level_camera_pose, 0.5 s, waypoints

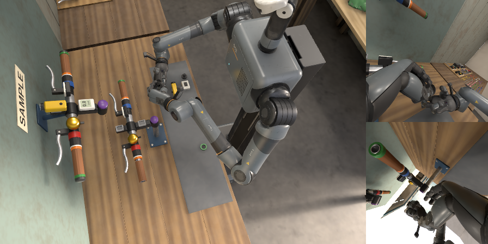R -89 1151 738, 1 -73 -69, -1 69 -73, 45, tips 17 16 124, 26 78 125, 6 77 124, -13 40 67. L -81 1106 684, -1 46 89, 100 -1 1, 8, tips 17 -33 123, 24 -57 125, 6 -57 123, -14 -43 57. Base. Camera 2210, 3 91 41, 100 -3 0
R478788435501427431499569427045t500500500i500500500m500500500r500500500 L480776421499546589600499501008t500500500i500500500m500500500r500500500 B500500500

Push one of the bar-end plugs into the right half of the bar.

R479789433500426432501568426044m500499500r500500499 L480777421499546589600499501000t504484495i499514495m500504498
